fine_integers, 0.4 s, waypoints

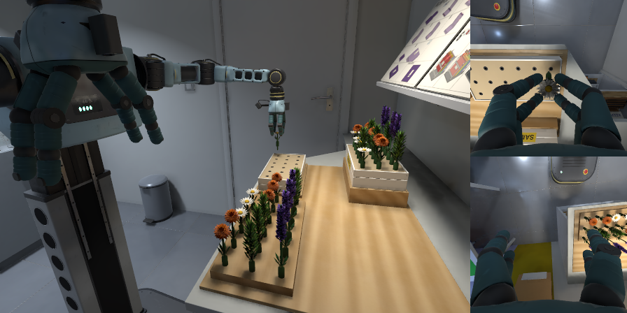R 438 -250 347, 0 0 -100, 0 100 0, 112, tips 19 -66 131, 19 66 131, -19 66 131, -19 -66 131. L 411 571 174, 0 -1 -100, -9 100 -1, 16, tips 19 16 131, 19 -16 131, -19 -17 131, -19 16 131. Base. Camera 685 -422 413, -41 85 -32, 91 42 -6
43828,-25000,34657,-5,-31405,21,11170,1858,-6588,13114,1857,6572,13121,-1857,6571,13121,-1857,-6573,13120,41139,57096,17446,-1407,31365,-158,1627,1872,1617,13057,1857,-1629,13066,-1857,-1651,13069,-1857,1649,13067,0,0,0

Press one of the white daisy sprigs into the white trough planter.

43832,-25026,34650,-6,-31400,38,11170,1858,-6583,13116,1857,6567,13123,-1857,6567,13123,-1857,-6567,13123,41187,57693,17347,-1411,31354,17,131,1860,1109,12888,1857,-690,12737,-1857,-700,12739,-1857,804,12752,-3,-7,1
